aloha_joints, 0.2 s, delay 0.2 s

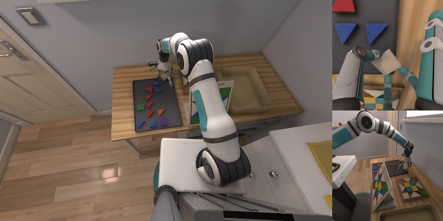R joints -20 58 67 0 55 62, 694 231 55, 0 1 -100, 74 -68 -1, 53, tips 0 -34 147, 107 -35 134, 20 29 147, -20 29 146, -110 -36 132. Torso joints 672. Base. Camera 7 191 818, 46 2 -89, 4 -100 0
[-0.346, 1.018, 1.171, 0.009, 0.951, 1.084, 0.34, 0.000, -0.034, 0.147, 0.107, -0.035, 0.134, 0.020, 0.029, 0.147, -0.020, 0.029, 0.146, -0.110, -0.036, 0.132, 0.672, 0.000, 0.000, 0.000]

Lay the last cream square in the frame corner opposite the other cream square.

[-0.190, 1.059, 1.096, -0.001, 0.990, 0.394, 0.31, 0.000, -0.030, 0.147, 0.110, -0.036, 0.132, 0.020, 0.027, 0.146, -0.020, 0.028, 0.146, -0.110, -0.036, 0.132, 0.672, 0.000, 0.000, 0.000]
